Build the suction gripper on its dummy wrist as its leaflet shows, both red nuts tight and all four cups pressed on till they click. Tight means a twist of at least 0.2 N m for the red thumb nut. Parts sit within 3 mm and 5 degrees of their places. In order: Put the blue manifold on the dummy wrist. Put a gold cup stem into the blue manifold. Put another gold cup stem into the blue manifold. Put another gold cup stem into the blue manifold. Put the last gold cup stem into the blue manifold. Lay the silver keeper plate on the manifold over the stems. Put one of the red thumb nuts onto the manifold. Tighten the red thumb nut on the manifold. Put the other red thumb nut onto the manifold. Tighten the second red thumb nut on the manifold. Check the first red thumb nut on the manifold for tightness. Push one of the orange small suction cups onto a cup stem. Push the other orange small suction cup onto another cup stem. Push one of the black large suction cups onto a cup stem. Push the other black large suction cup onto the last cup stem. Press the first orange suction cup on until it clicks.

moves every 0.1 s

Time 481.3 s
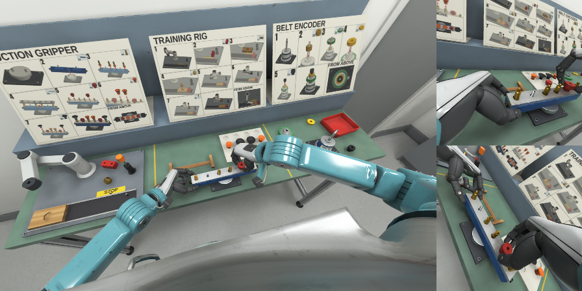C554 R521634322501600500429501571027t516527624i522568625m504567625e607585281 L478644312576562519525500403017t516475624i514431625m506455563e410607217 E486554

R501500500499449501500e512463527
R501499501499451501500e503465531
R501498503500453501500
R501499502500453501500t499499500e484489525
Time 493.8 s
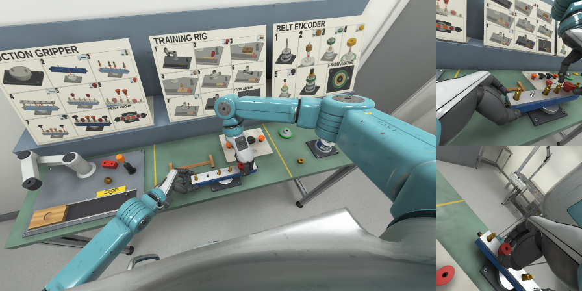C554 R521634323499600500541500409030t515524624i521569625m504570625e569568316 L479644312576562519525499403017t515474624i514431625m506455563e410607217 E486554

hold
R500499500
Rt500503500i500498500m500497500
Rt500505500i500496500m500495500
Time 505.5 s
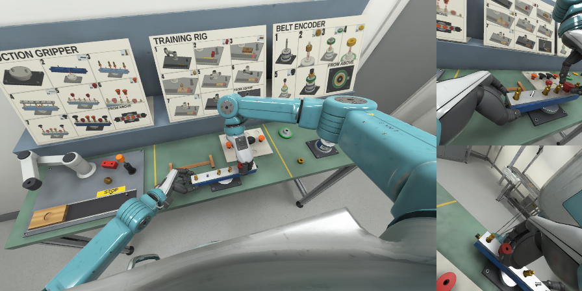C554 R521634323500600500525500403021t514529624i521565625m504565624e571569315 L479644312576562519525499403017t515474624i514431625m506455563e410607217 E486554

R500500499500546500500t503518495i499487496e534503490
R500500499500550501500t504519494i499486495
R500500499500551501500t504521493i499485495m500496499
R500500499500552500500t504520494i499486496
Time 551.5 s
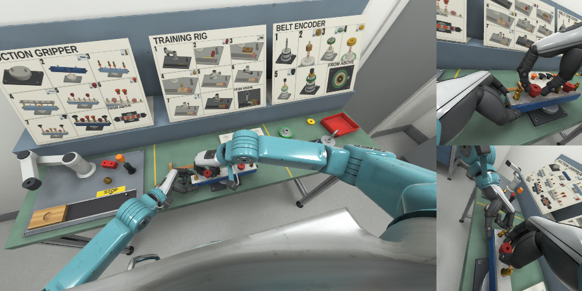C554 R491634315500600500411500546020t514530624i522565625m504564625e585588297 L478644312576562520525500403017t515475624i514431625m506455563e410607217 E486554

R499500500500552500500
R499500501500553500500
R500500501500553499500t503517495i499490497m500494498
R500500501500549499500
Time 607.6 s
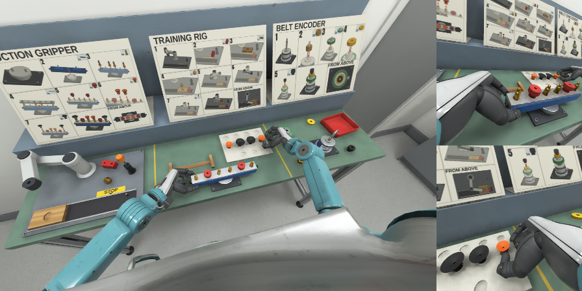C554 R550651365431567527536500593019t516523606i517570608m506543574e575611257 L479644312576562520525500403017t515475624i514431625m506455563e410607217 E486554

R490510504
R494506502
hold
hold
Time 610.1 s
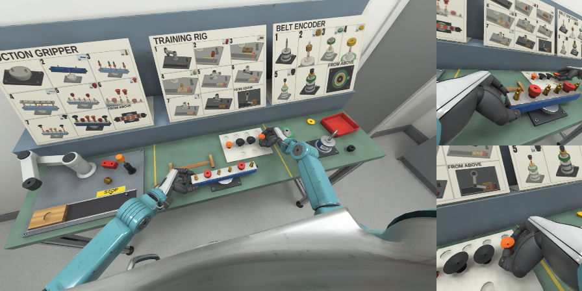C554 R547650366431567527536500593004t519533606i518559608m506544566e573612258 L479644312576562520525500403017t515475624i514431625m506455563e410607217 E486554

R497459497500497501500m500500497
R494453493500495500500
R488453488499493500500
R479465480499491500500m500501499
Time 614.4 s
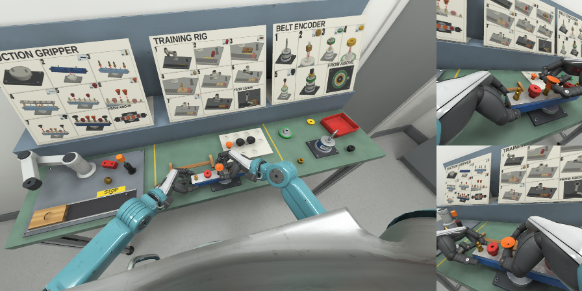C554 R499635318426565484476497597004t518533606i518559608m506545563e577611240 L479644312576562520525500403017t515475624i514431625m506455563e410607217 E486554

R500497500
R500496500
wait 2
R500497500i502489493
hold
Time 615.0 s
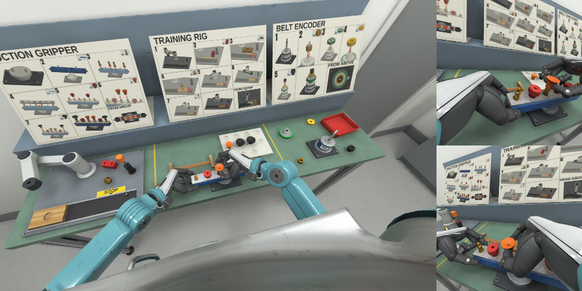C554 R499634318426566484476497597004t517533607i518559609m506545563e577611239 L479644312576562520525500403017t515475624i514431625m506455563e410607217 E486554

hold
R501499500t501505497i502492495
R501503500t500502499i501497499
R501504500t500499500i500501500
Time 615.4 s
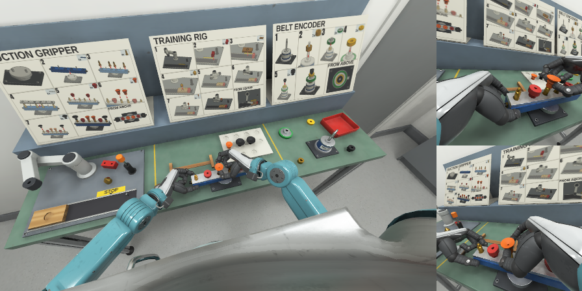C554 R499634318426565484476497597004t518533607i519559608m506545563e577611240 L479644312576562520525500403017t515475624i514431625m506455563e410607217 E486554

Rt499498500i499502500
Rt499497501i499502500
R501499500t499497501i499502500
R506494501t499495500i499507500m500500502
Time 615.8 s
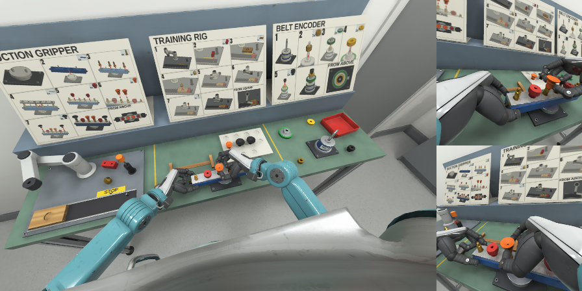C554 R500634318426566484476497597008t517530607i518561609m506545563e577611240 L479644312576562520525500403017t515475624i514431625m506455563e410607217 E486554

R512488504t500492499i499510499m500499506
R515488515501497498500t500495499i499508499m500498507
R516492528502493495500m500499507
R516498541502489492500m500500505
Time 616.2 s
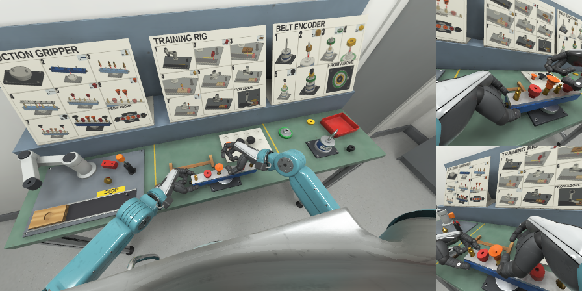C554 R506630325429568482471496596019t516523606i517571608m506543570e582610248 L479644312576562520525500403017t515475624i514431625m506455563e410607217 E486554

R515503549502487491500m500501504
R515508552503487491500e499488561
R515514551503487490500
R513519547503488491500
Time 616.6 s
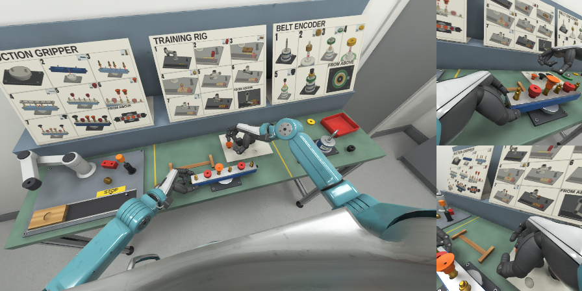C554 R513634346444578472453498588019t516523606i517571608m506544574e583604274 L479644312576562520525500403017t515475624i514431625m506455563e410607217 E486554

R511523542503490492500
R506525528503493494500
R500524514502495496500
R497518504501498497500
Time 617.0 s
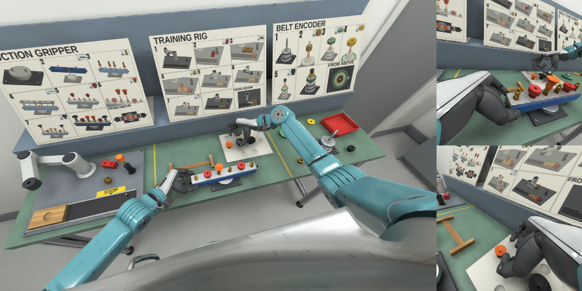C554 R516644358455583468442500581019t516523606i517571608m506544574e577599288 L479644312576562520525500403017t515475624i514431625m506455563e410607217 E486554

R497510500
R498505499
R499503499500500500500
hold
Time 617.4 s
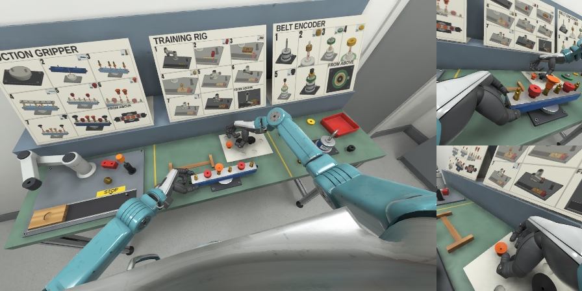C554 R515647358456584468442500581019t516523606i517571608m506544574e575599288 L479644312576562520525500403017t515475624i514431625m506455563e410607217 E486554

hold
hold
R496508497
R492515494
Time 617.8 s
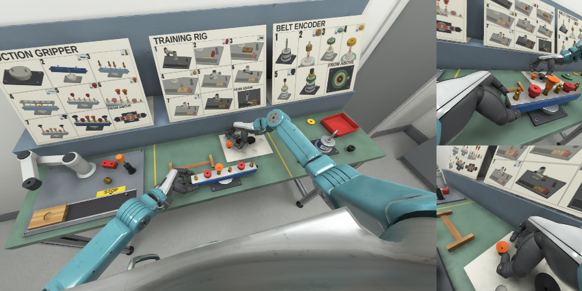C554 R514649358456584468442500581019t516523606i517571608m506544574e575600288 L478644312576562520525500403017t515475624i514431625m506455563e410607217 E486554

R491516493
R493512495
R496507497
hold
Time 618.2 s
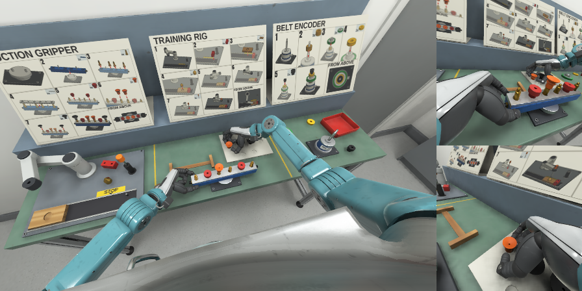C554 R511654356456584468442500581019t516523606i517571608m506544574e572601287 L479644312576562520525500403017t515475624i514431625m506455563e410607217 E486554

hold
R500500501
hold
R500500500
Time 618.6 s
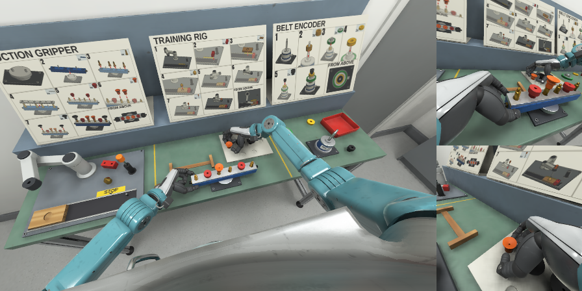C554 R511654356456584468442500581019t516523606i517571608m506544574e572601287 L479644312576562520525500403017t515475624i514431625m506455563e410607217 E486554

Rt501503500i501497500
Rt501505500i501495500
hold
Ri500495500
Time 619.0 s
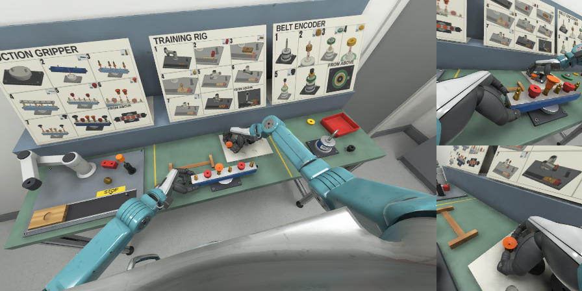C554 R511654356456584468442500581013t517528606i518566608m506544574e572601287 L479644312576562520525500403017t515475624i514431625m506455563e410607217 E486554

Ri500495500
Rt500501500i500495500
Rt500502500i501495500
Rt500503500i500495500
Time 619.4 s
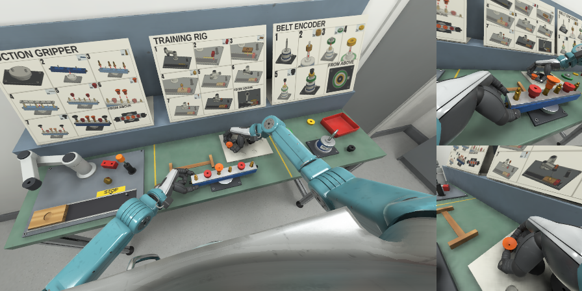C554 R511654356456584468442500581008t517530606i518561608m506544574e572601287 L479644312576562520525500403017t515475624i514431625m506455563e410607217 E486554

Rt500504500i500495500 Li506536485
Rt500504500i500499500
Rt501501499i501498498
Rt501503497i501494496m500500498
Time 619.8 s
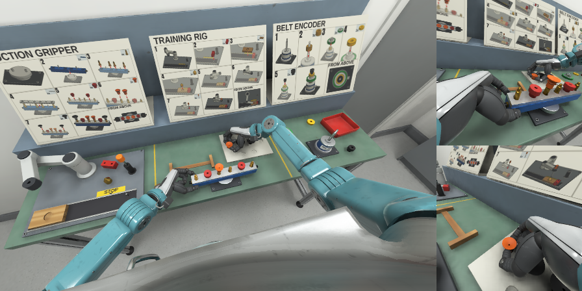C554 R511654356456584468442500581005t518532607i518560608m506544574e572601287 L478644312576562520525499403017t515475624i517431626m506455563e410607217 E486554

Rt501506496i502491495m500500497
Rm500500497
Rt500507497i502490495m500500497
Rm500500497
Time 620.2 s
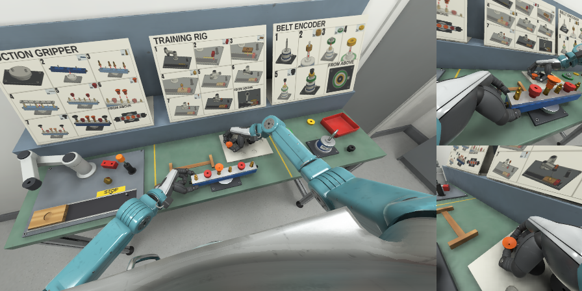C554 R511654356456584468442500581004t518533606i519559608m506544570e572601287 L478644312576562520526499403017t515475624i517431626m506455563e410607217 E486554

Rm500500497
Rm500500497
hold
R500498500m500500497
R500490499
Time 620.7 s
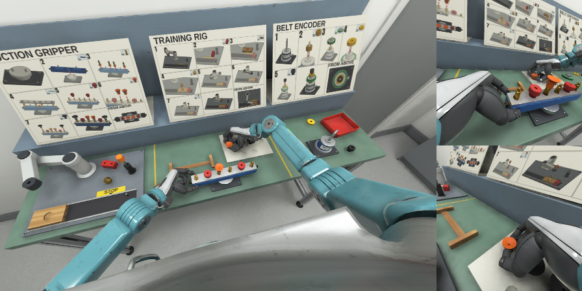C554 R511654356456584468442500581004t518533606i519559608m506544566e572601287 L478644312576562520526499403017t515475624i517431626m506455563e410607217 E486554

R500479499m500500497
R500466497500502500500 Lt504464485i504536485
R501457493500503500500
R500454487500505500500m500501499
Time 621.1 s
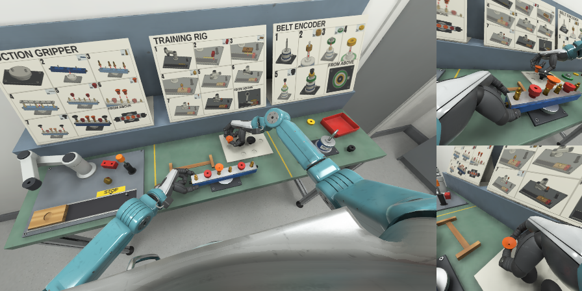C554 R511640354455584469444500583004t518533606i519559608m506544563e578601285 L479644312576562520525500403017t515475624i515431625m506455563e410607217 E486554

R500457482500508500500
R499473471499512500500
R499489461499516500500
R499497457500518501500e505517449
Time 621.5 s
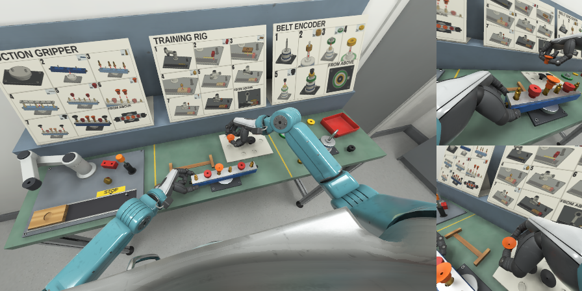C554 R511628343451584478459501591005t518533606i519559608m506545563e585604273 L479644312576562520525500403017t515475624i514431625m506455563e410607217 E486554

R498499456500518501500
R498500458500517500500
R498502461500515500500
R499505471500509500500
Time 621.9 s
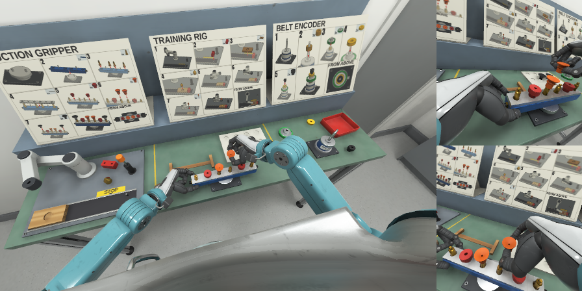C554 R510628325447584491484500599005t518533606i519559608m506545563e583610250 L479644312576562520525500403017t515475624i514431625m506455563e410607217 E486554

R499508482
R500508491
R500507496
hold
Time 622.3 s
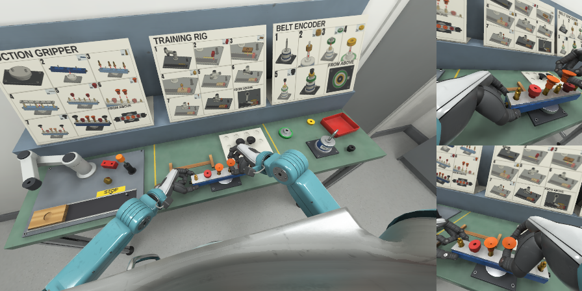C554 R510631320446584493487500599005t518533606i519559608m506545563e582610243 L479644312576562520525500403017t515475624i514430625m506455563e410607217 E486554

R500502500
R500501500
R500501500
hold
hold
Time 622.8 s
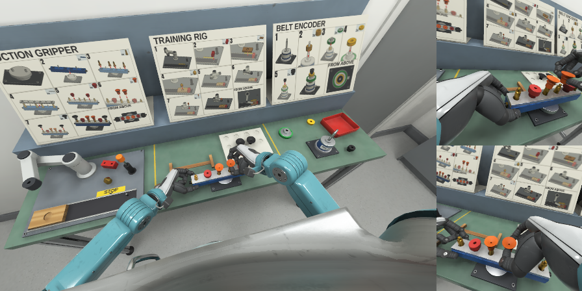C554 R510631320446584493486500599005t518533606i519559608m506545563e583610243 L479644312576562520525500403017t515475624i514431625m506455563e410607217 E486554

R500503501502500503500
R501505502504500505500
R501506501
R500505501
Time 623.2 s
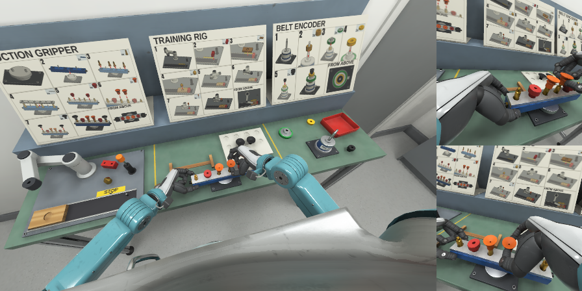C554 R510633321443582495486496599005t518533606i519559608m506545563e584609241 L478644312576562520525500403017t515474624i514430625m506455563e410607217 E486554

R500504500
R500502500
R500501500
hold
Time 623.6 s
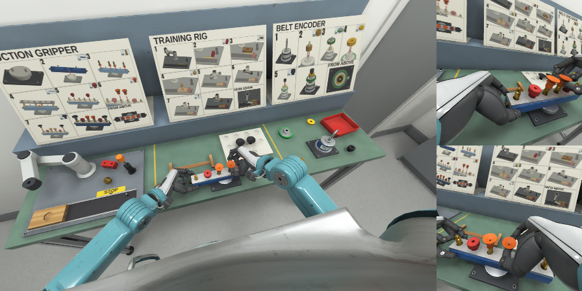C554 R510634321443582495486496599005t518533606i519559608m506545563e584609241 L479644312576562520525500403017t515475624i514431625m506455563e410607217 E486554

hold
R500502500
R500504500
R500504500
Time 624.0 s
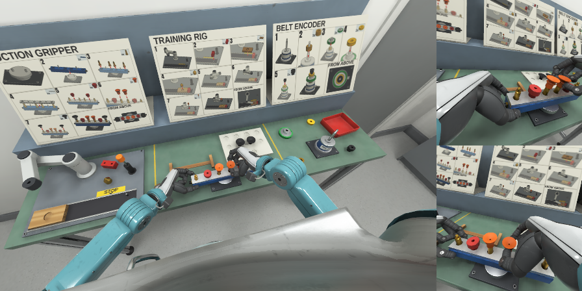C554 R510635321443582496486496599005t518533606i519559608m506545563e584609241 L479644312576562520525500403017t515474624i514430625m506455563e410607217 E486554

R500504500
R500504500
hold
R500501500
R500499500
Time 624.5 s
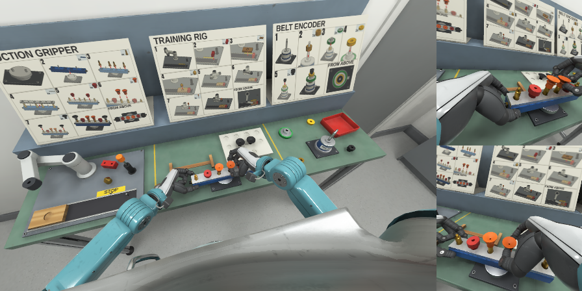C554 R510635321443582496486496599005t519533606i519559608m506545563e584609241 L479644312576562520525500403017t515475624i514431625m506455563e410607217 E486554

R500497500
R500496500
hold
hold
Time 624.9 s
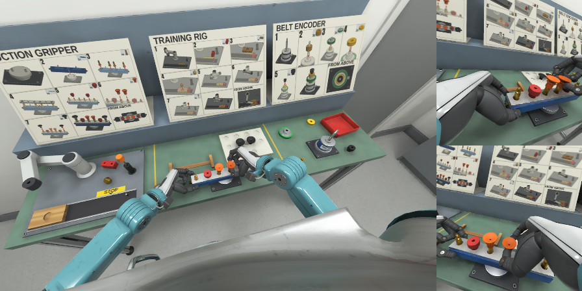C554 R510635321443582495486496599005t518533606i519559608m506545563e584609241 L479644312576562520525500403017t515475624i514431625m506455563e410607217 E486554

hold
hold
hold
R500499500t500503498i501495497
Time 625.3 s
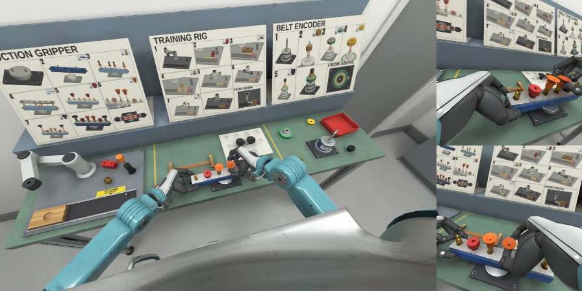C554 R510634321443582495486496599004t518533606i519559608m506545563e584609241 L479644312576562520525500403017t515475624i514431625m506455563e410607217 E486554

R500501500t501500500i500500501
Rt500499500i500501500
Rt500498500i500502499
R501500500t500497500i500502499
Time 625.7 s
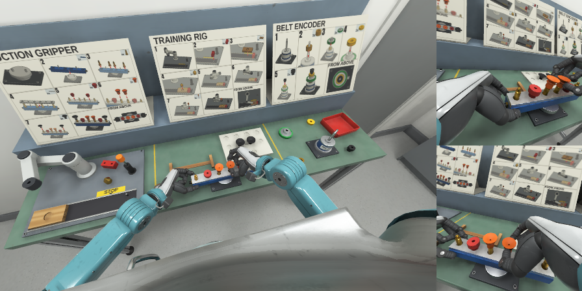C554 R510635321443582496486496599007t518531607i518561608m506545563e584609241 L479644312576562520525500403017t515475624i514431625m506455563e410607217 E486554

R502499500t500497500i500503499
R505493500t499492500i499509500m500499504
R509488501500501500500t498488501i498513500m500499506
R516487509500503502500t498491501m500500506
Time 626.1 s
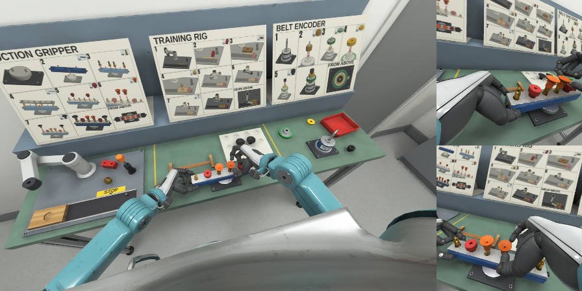C554 R513631322442582496488496599022t517521607i517571608m506544567e585608241 L479644312576562520525500403017t515475624i514430625m506455563e410607217 E486554

R522490518500507504500t499495499i499506499m500500506
R528495528500511506500t500499499m500500506
R532502535500514507500
R534508539500515508500
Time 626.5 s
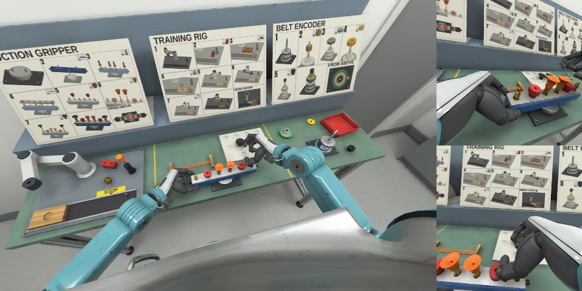C554 R525630335435576507505496600026t516519606i517575607m506544574e588607243 L479644312576562520525500403017t515475624i514431625m506455563e410607217 E486554

R533512538500515508500
R532517536499515507500
R530522535500514507500
R527526533500513507500
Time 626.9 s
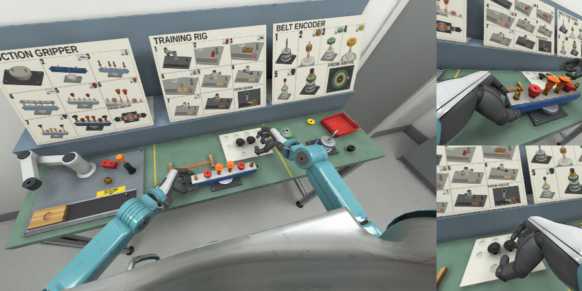C554 R539638351429568520526498597026t516519606i517575607m506544574e587608247 L479644312576562520525500403017t515475624i514431625m506455563e410607217 E486554

R522527529500512506500
R510524522500508503500
R499519514500505501500
R495513507
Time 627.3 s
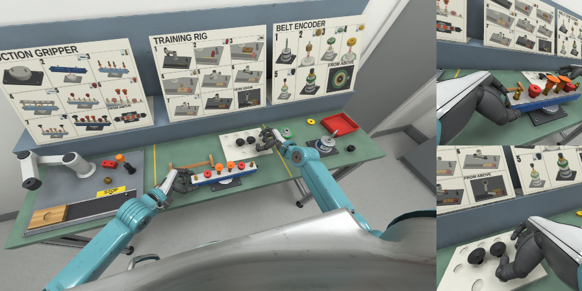C554 R542647360429564527536500593026t516519606i517575607m506544574e583609253 L479644312576562520525500403017t515475624i514431625m506455563e410607217 E486554

R495507503500501500500
R497503502
R498502501
hold
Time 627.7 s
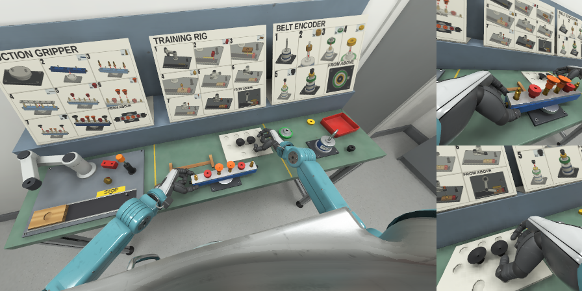C554 R541648361429565528536500593026t516519606i517575607m506544574e581610254 L479644312576562520525500403017t515475624i514431625m506455563e410607217 E486554

R499500500
hold
hold
R493506502
R487511505
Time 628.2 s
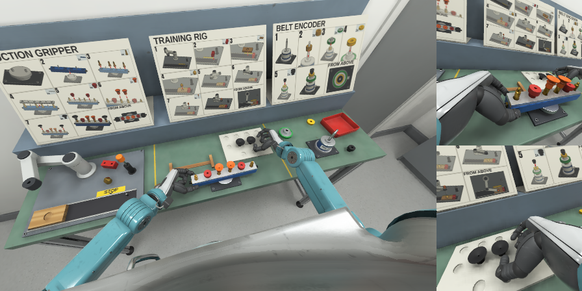C554 R540649361429565528536500593026t516519606i517575607m506544574e580610254 L478644312576562520525500403017t515474624i514430625m506455563e410607217 E486554

R486512505
R489510504
R494506502
hold
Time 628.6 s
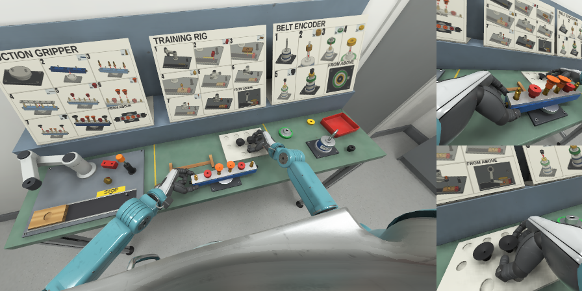C554 R535653363429565528536500593026t516519606i517575607m506544574e576611257 L479644312576562520525500403017t515475624i514431625m506455563e410607217 E486554

hold
Rt500503500i500497500
Rt500505500i500495500
hold
Rt501503500i501495500
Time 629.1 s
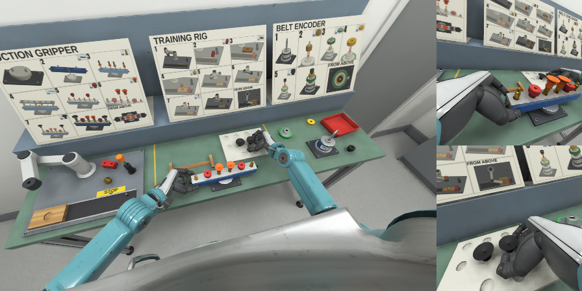C554 R535653363429565528536500593019t516523606i517570607m506544574e576611257 L479644312576562520525500403017t515475624i514431625m506455563e410607217 E486554

Ri501495500
Rt501502500
Rt500502500i500495500
Rt500503500i500495501
